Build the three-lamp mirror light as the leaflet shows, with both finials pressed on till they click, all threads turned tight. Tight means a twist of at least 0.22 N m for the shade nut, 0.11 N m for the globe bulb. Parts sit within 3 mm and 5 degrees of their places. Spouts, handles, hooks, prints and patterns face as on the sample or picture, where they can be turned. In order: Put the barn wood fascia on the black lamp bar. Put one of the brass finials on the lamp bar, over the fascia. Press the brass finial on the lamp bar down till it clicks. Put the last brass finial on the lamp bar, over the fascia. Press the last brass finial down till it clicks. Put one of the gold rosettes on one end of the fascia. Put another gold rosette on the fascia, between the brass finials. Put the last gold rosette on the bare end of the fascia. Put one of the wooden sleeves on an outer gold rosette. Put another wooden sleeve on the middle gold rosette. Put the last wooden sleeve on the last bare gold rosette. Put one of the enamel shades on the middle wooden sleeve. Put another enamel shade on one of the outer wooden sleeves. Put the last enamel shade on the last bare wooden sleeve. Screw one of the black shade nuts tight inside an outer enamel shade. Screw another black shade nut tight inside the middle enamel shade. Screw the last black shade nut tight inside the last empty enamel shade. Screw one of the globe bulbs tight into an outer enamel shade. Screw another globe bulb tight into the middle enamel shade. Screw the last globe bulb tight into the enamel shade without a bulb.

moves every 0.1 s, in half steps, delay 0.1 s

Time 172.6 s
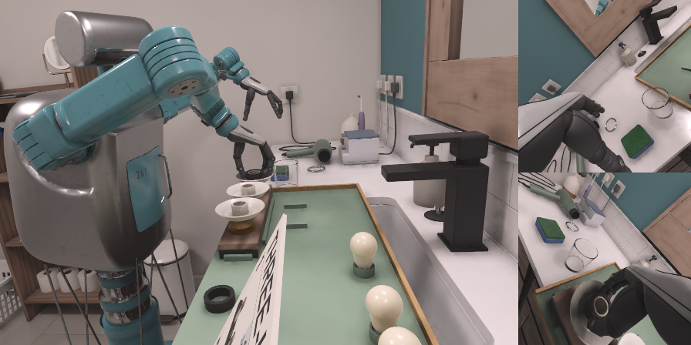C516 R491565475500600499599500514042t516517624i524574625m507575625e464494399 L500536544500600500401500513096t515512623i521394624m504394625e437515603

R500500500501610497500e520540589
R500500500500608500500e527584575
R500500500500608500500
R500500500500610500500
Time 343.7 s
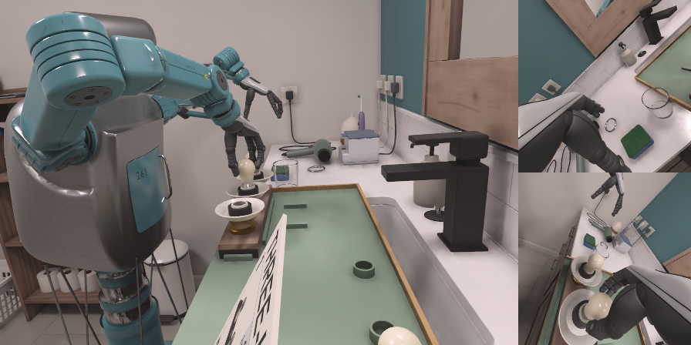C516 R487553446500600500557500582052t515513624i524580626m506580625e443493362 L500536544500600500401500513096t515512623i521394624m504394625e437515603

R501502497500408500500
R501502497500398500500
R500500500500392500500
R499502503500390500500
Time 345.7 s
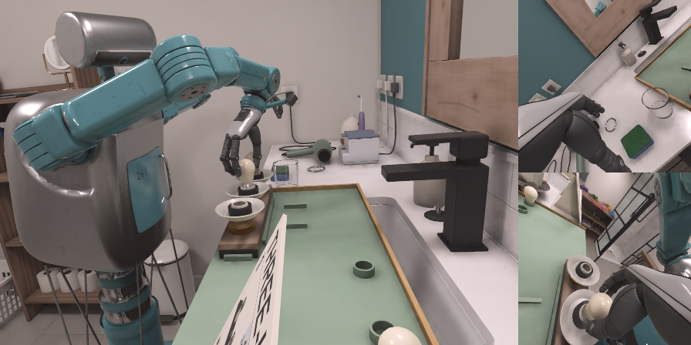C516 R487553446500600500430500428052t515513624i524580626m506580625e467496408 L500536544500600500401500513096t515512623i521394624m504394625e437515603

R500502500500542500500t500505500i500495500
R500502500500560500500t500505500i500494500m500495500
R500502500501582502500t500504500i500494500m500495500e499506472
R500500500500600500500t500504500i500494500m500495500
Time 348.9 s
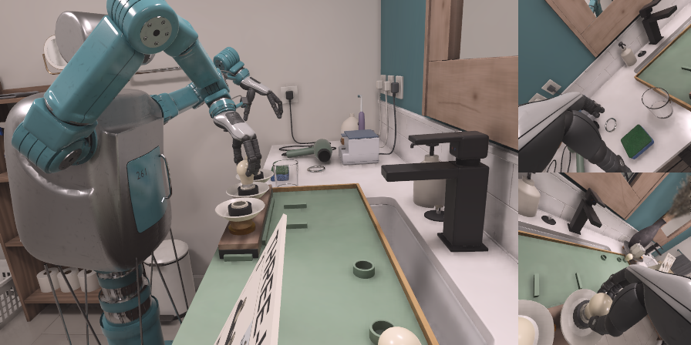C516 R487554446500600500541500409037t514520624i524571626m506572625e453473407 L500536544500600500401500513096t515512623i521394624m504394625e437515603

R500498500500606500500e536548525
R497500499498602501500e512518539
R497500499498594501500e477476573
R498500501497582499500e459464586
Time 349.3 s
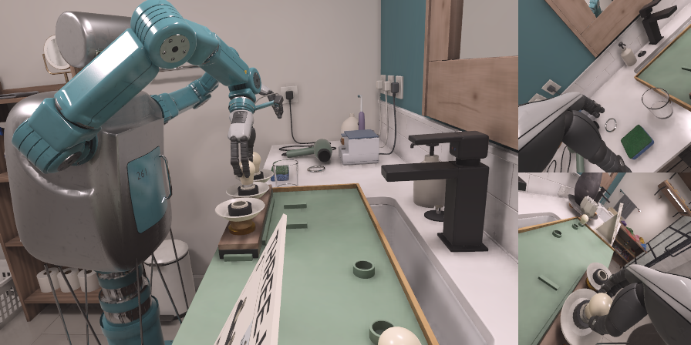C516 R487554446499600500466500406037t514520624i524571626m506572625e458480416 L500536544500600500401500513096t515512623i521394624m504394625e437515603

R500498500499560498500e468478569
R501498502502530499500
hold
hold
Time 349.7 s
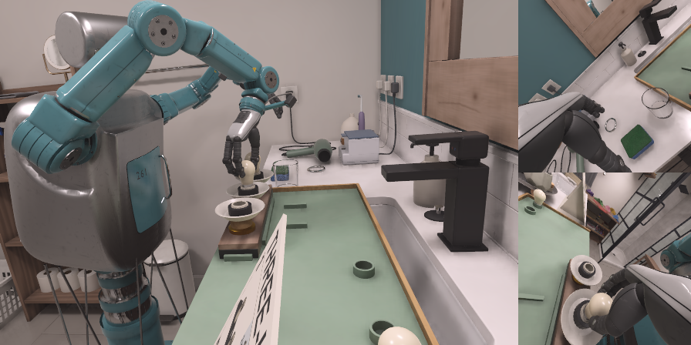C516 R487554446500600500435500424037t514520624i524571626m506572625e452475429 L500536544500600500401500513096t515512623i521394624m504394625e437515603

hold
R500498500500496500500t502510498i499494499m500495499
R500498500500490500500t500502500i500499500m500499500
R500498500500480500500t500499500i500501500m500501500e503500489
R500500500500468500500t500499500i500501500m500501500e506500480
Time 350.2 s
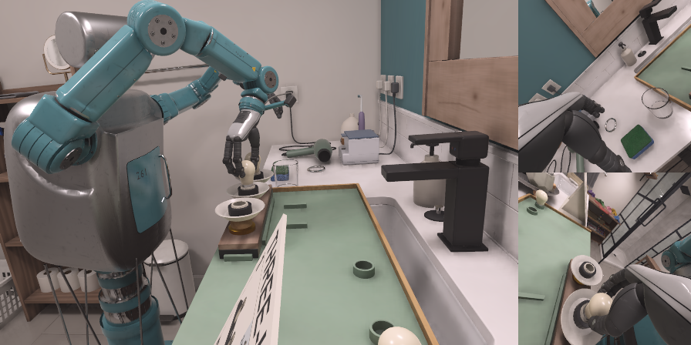C516 R487554446500600500437500422038t515520624i524572626m506573626e452474429 L500536544500600500401500513096t515512623i521394624m504394625e437515603

R500500500501450502500t500498500i500502500m500502500e510502466
R498500501501432502500t499498500i500502500m500502500e512504455
R498500501500412500500t500493500i500509500m500507500e518512435
R500500500500400500500t500495500i500507500m500505500e518514426
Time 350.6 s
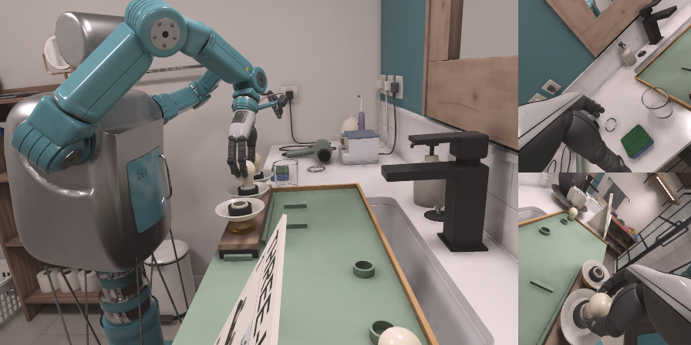C516 R487554446499600500468500405043t515517624i524574626m506575626e454475422 L500536544500600500401500513096t515512623i521394624m504394625e437515603

R502500499502396499500t501498500i500504499
R502500499501394497500
R500498500499394498500
R500498500500394500500
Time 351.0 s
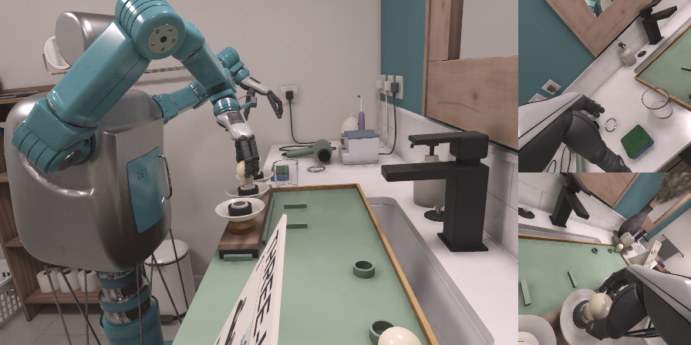C516 R487554446500600500542500409052t515513624i524580625m506580626e454475408 L500536544500600500401500513096t515512623i521394624m504394625e437515603

R500500500500394500500e479502409
R500502500500394500500
R500500500500394500500e473524395
R500500500501394502500
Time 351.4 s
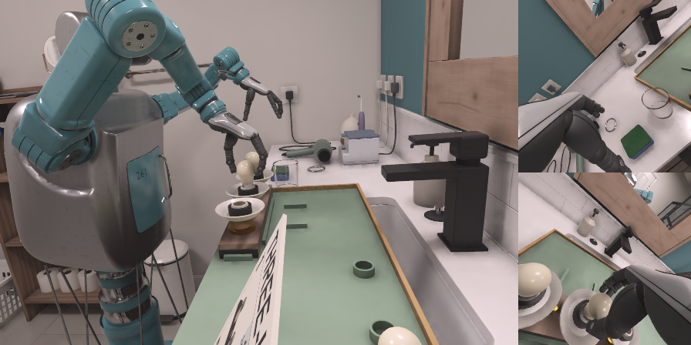C516 R487554446500600500594500466052t515513624i524580625m506580626e450476390 L500536544500600500401500513096t515512623i521394624m504394625e437515603

R502500499501396502500e469544400
R501500497502398499500
R502500499502406499500
R502500499500416500500
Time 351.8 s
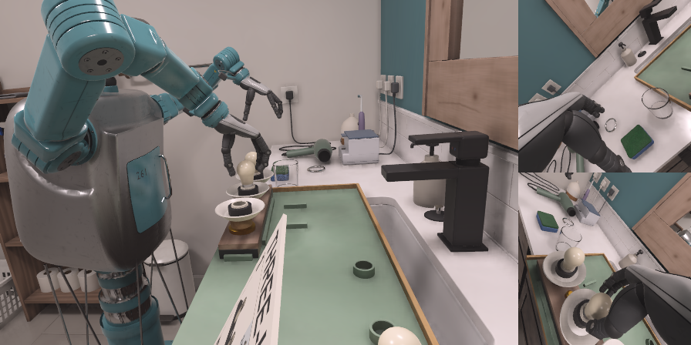C516 R487554446499600500591501541052t515513624i524580625m506580626e444484369 L500536544500600500401500513096t515512623i521394624m504394625e437515603

R503500501500420500500
R501500502500418500500e518578472
R502500499500418500500e532600480
R501502497500410500500
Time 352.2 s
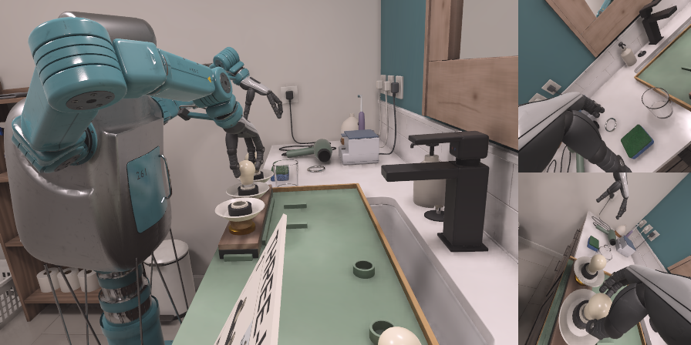C516 R487554447499600500551500586052t515513624i524580625m506580626e444497361 L500536544500600500401500513096t515512623i521394624m504394625e437515603

R500500500500400500500
R498500501502394499500
R500502500502392499500
R500502500499392498500
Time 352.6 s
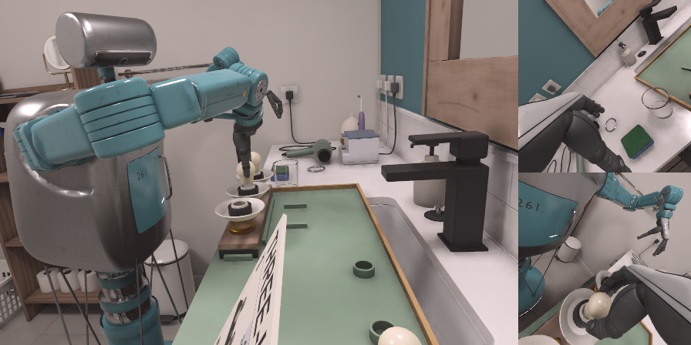C516 R487554446499600500484500599052t515513624i524581625m506580626e454512365 L500536544500600500401500513096t515512623i521394624m504394625e437515603

R499500503499392498500e554508587
R499500503499392498500e548490593
R500500500499392498500
R502502499499392498500e530480590
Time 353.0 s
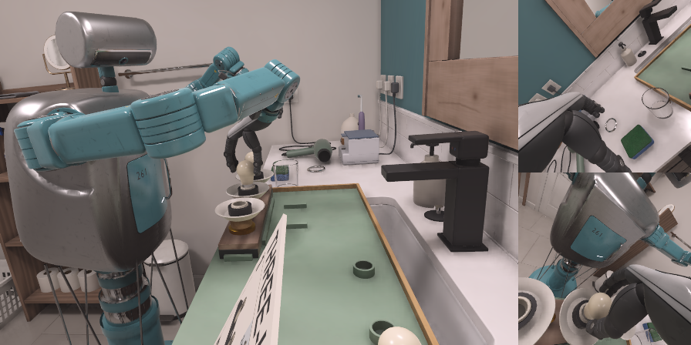C516 R487554447499600501418499558052t515513624i524581625m506580626e465515382 L500536544500600500401500513096t515512623i521394624m504394625e437515603

R501500502499392498500e517452586
R500498500498392497500e506432578
R500500500498392497500e494428567
R502500499499404498500e491436555
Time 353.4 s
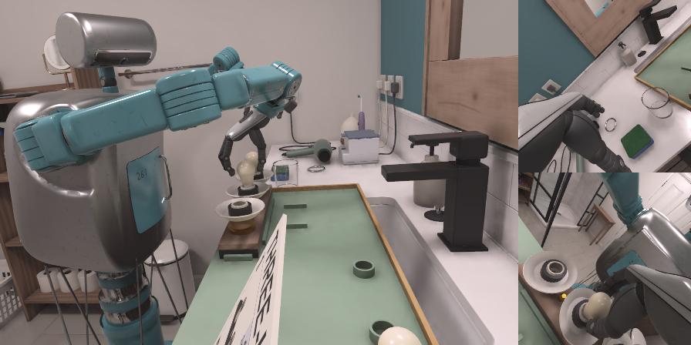C516 R487554447499600501402499482052t515513624i524581625m506580626e469507400 L500536544500600500401500513096t515512623i521394624m504394625e437515603

R499500498499422498500e490454537
R500500500499448498500
Re496488509
R502500499500496500500
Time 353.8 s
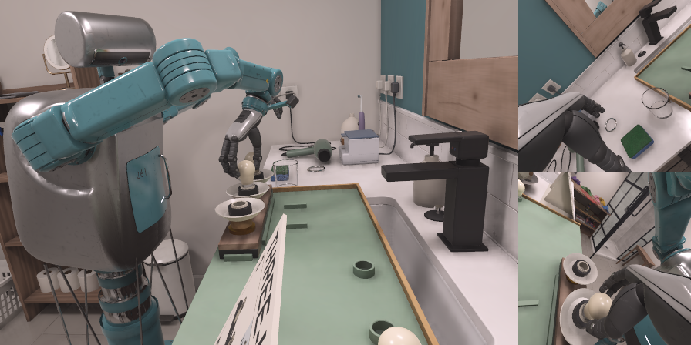C516 R487554446500600500427500431052t515513624i524581625m506580626e467497408 L500536544500600500401500513096t515512623i521394624m504394625e437515603

hold
R500500500t500502500i499499500m500499499
R501500502500506500500t500506500i499495500m500494499
R500500500500514500500i500495500m500495500
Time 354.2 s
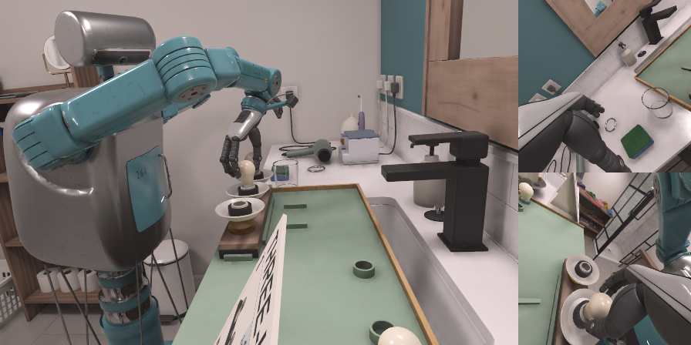C516 R487554446500600500429500430051t515514624i524580625m506580626e467496408 L500536544500600500401500513096t515512623i521394624m504394625e437515603

R500500500500532500500t500505500i500495500m500495500
R500500500500552500500t500504500i500495500m500495500
R500500500500574500500t500500499i500495500m500495500e498502473 Le499500498
R499502498500594500500i500501500m500499500
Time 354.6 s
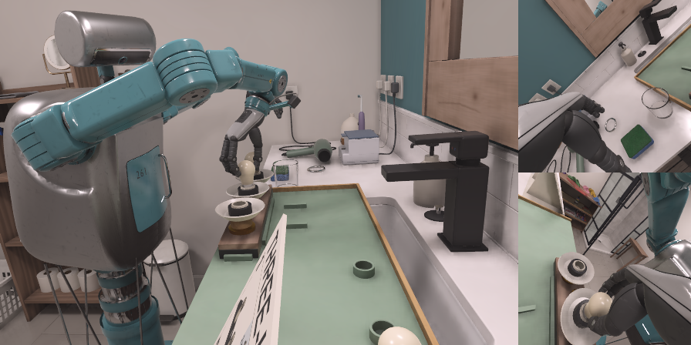C516 R487554447500600500415500448040t515519625i524574625m506574625e467498407 L500536544500600500401500513096t515512623i521394624m504394625e436515603

R502500499500606500500t501508499i500498500m500498499e488502439
R502500499500608500500t502515498i499495499m500495498e488510423
R502500499500608500500t502518497i499492499m500493498e482522410
R499500498502610499500i499492498m500492497e474526401
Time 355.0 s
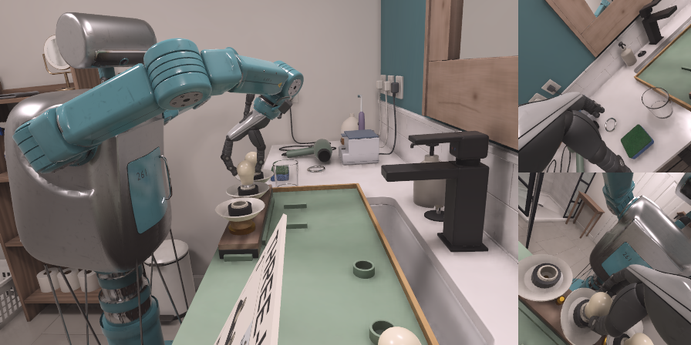C516 R487554446500600499402500519038t515521624i524574625m506574625e465499395 L500536544500600500401500513096t515512623i521394624m504394625e437515603

R499500498502610499500t502516497i499490498m500490497
R500500500502610499500
R500500500500610500500e443478422
R500500500502610499500m499491498e435456437
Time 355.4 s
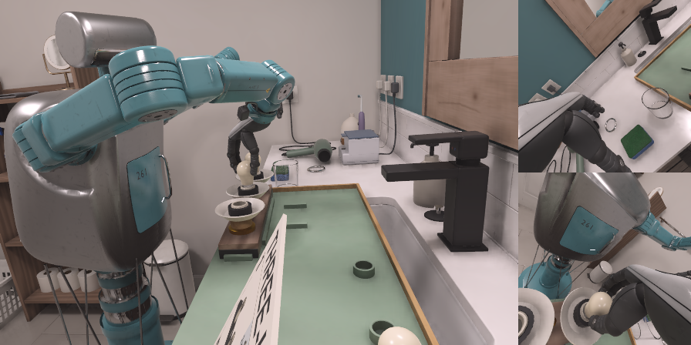C516 R487554446500600499445501584037t515521624i524573625m507573625e458501375 L500536544500600500401500513096t515512623i521394624m504394625e437515603

R500500500502608499500
R500500500502604499500e437418485
R500500500503598501500
R499500503500590500500
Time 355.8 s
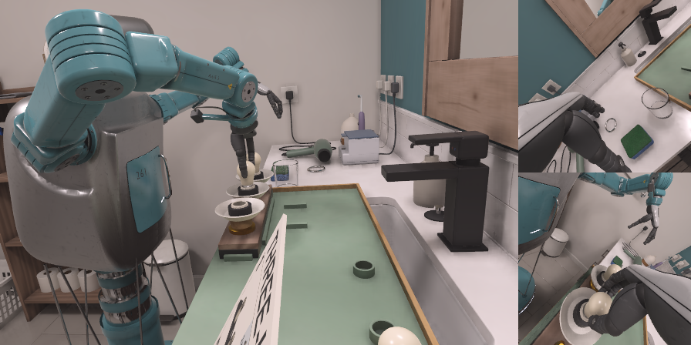C516 R487554446500600499521501598037t516521624i524573625m506572625e445489366 L500536544500600500401500513096t515512623i521394624m504394625e436515603

R499500503500582500500e438354625
R500500500502566499500t500518497i499492499m500493498e447388624
R500500500502550499500e468442578
R500500500501540502500e485474544
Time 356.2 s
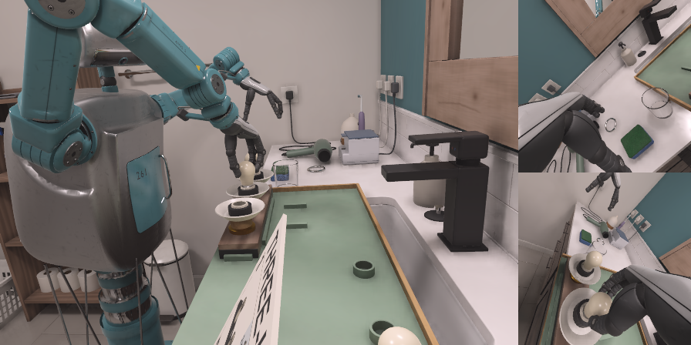C516 R487554446500600499572500569037t515520624i524572625m506572625e433463386 L500536545500600500401500513096t515512623i521394624m504394625e437515603

R500500500501536502500e492486529
R501500502500536500500e501498509
R503500501500536500500e510508494
R503500501500554500500e524516490
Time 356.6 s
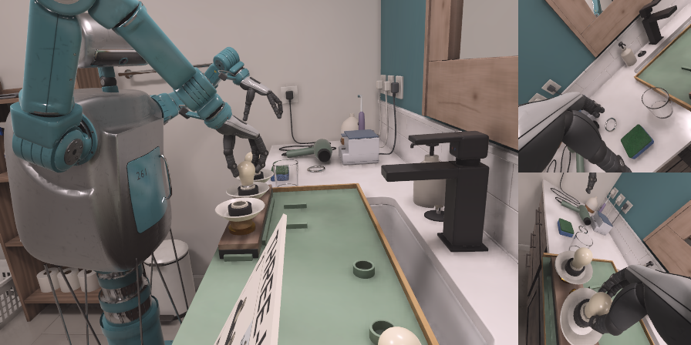C516 R487554446500600499588501547037t514521625i524573626m506573625e431459392 L500536544500600500401500513096t515512623i521394624m504394625e437515603

R503500501500584500500e542524503
R503500501502604499500e559532520
R503500501502610499500e570542534
R503500501500610500500e577554542
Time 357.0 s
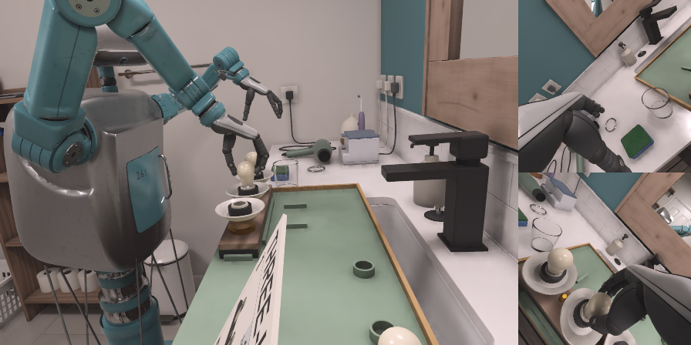C516 R487554446499600500600501494037t514521625i524573626m506573625e439464393 L500536544500600500401500513096t515512623i521394624m504394625e437515603

R502502499498610501500t503518496i499492498e566546558
R502502499498610501500
R500500500497610499500
R500500500500610500500
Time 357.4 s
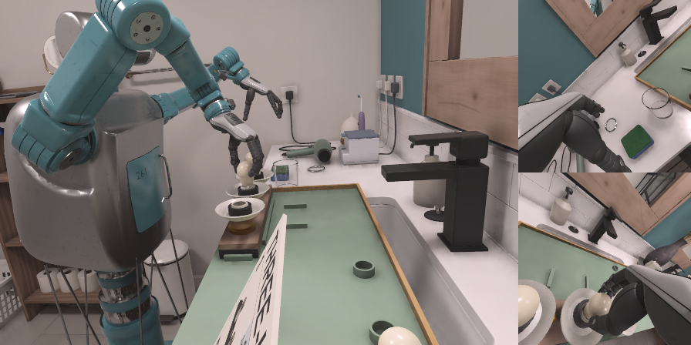C516 R487554446499600500565501424037t514520625i524572625m506572625e452472404 L500536544500600500401500513096t515512623i521394624m504394625e437515603

R503500501500610500500e532538544
R502500499500608500500e540554523
R499502498498604501500e510516543
R499502498498594501500e473472578
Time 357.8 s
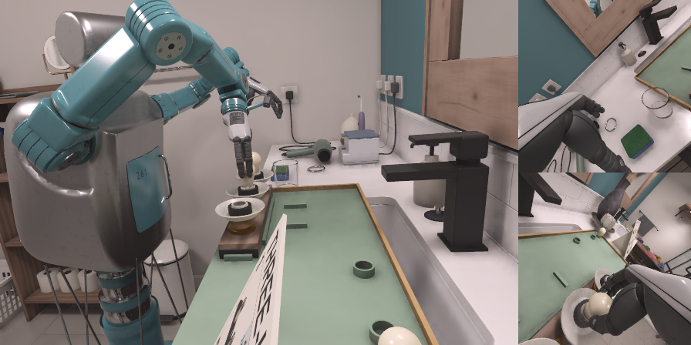C516 R487555446500600500491500400037t514520625i524572625m506572625e458480414 L500536544500600500401500513096t515512623i521394624m504394625e437515603

R500500500500580500500e460464588
R502500499502558499500e470480566
R503500498502530499500
R502500499
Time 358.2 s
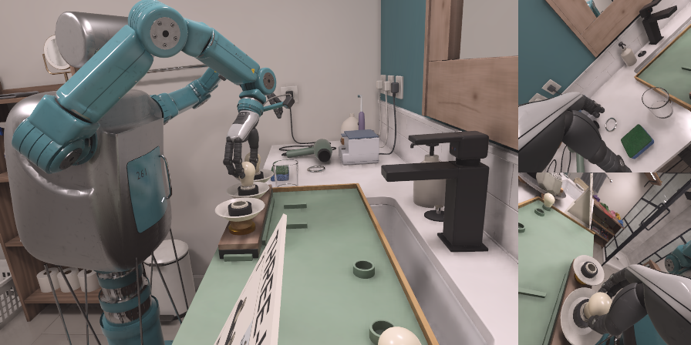C516 R487555447500600500438500422037t515520625i524572625m506572625e453475428 L500536544500600500401500513096t515512623i521394624m504394625e437515603

hold
hold
R502500499500494500500t501510498i499496499m500496499
R502500499498490501500t500501500i500499500m500499500
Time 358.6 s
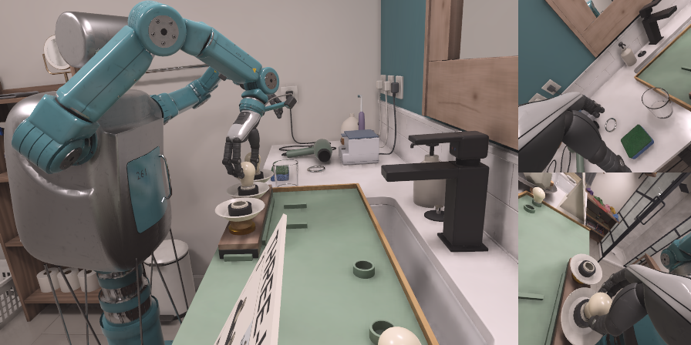C516 R487555446500600500435500424037t514520625i524572625m506572625e452475429 L500536544500600500401500513096t515512623i521394624m504394625e437515603

R502500499498480501500t500499500i500501500m500501500e503500489
R500500500500468500500t500499500i500501500m500501500e507500477
R500500500500450500500t500498500i500502500m500502500e508500464
R500500500500432500500t500498500i500503500m500503500e511504453
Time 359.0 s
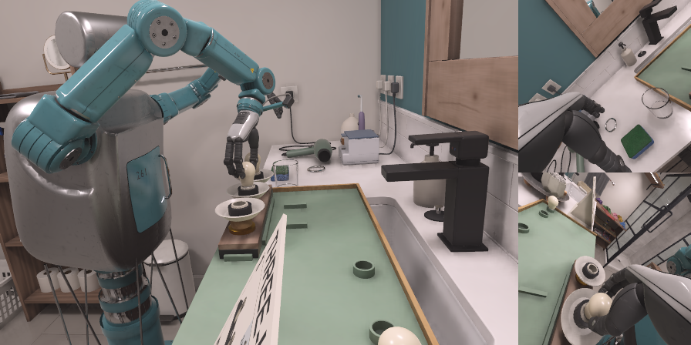C516 R487555446500600500446500416041t514518625i524574625m506574626e453475427 L500536544500600500401500513096t515512623i521394624m504394625e436515603

R500500500501412502500t500494500i500506500m500506500e518512435
R500500500500398500500t501495500e515512425
R502500499502392499500t501497500i500503500
R501500502502390499500
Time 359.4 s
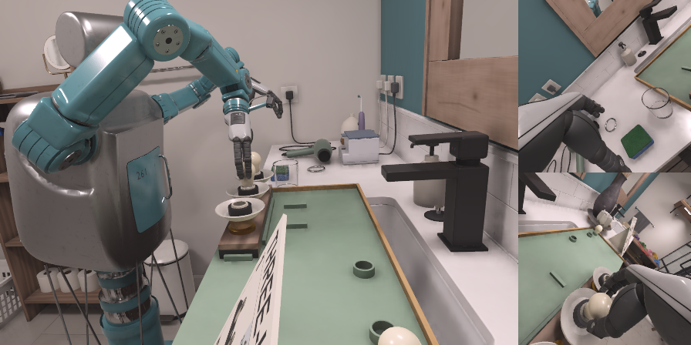C516 R487555446499600500505500400051t514514625i524579625m506579626e456477415 L500536544500600500401500513096t515512623i521394624m504394625e437515603

R501498502502390499500
R500500500502390499500
R501500497500390500500e477502409
R500500500500390500500
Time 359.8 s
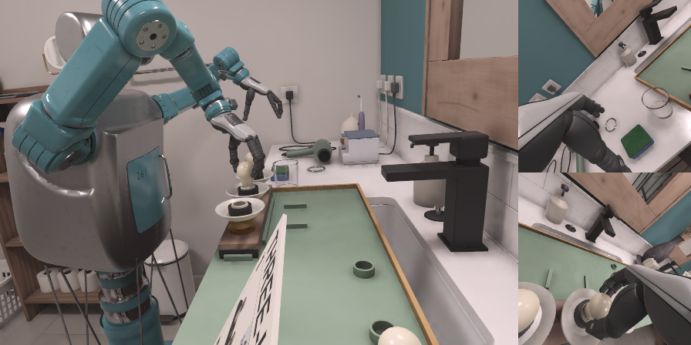C516 R487555447500600500576501435052t515513625i524580625m506580626e453475399 L500536544500600500401500513096t515512623i521394624m504394625e437515603

R500500500500390500500e471526391
R499500498500392500500
R501500497500396500500
R502500499502400499500e472548421
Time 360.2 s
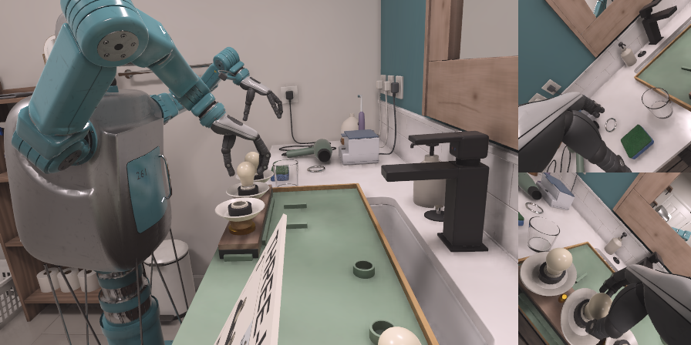C516 R487555447499600500599501511052t515513625i524580625m506580626e447480377 L500536544500600500401500513096t515512623i521394624m504394625e436515603

R502500499502408499500
R502500499500416500500
R503500501500420500500e510562470
R503500501500418500500e525594473
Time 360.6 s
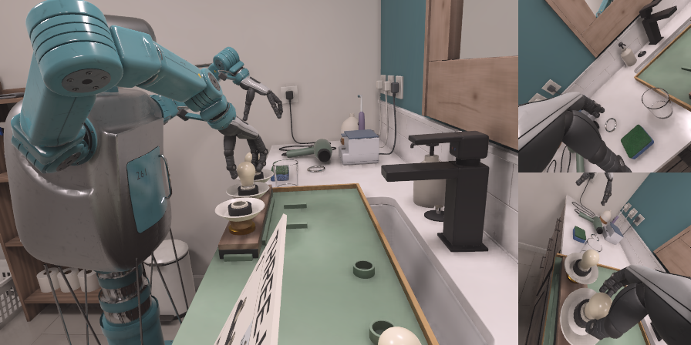C516 R487555446500600500570500571052t515513625i524580625m506580626e443489364 L500536544500600500401500513096t515512623i521394624m504394625e436515603

R500502500500412500500e538612486 Le503502501
R499502498500406500500e542598507
R500500500500398500500
R500500500500392500500
